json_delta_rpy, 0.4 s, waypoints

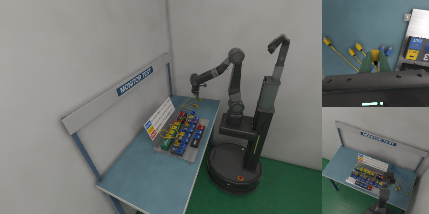R 400 -2 164, -10 -12 -99, -22 97 -10, 17. Base. Camera 41 1275 920, 45 -72 -52, -88 -45 -13

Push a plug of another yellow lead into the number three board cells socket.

{"arm": {"position": {"x": 3.0, "y": 95.9, "z": -24.7}, "rotation": {"roll": 9.4, "pitch": -28.1, "yaw": -9.2}, "grip": 0.00}}
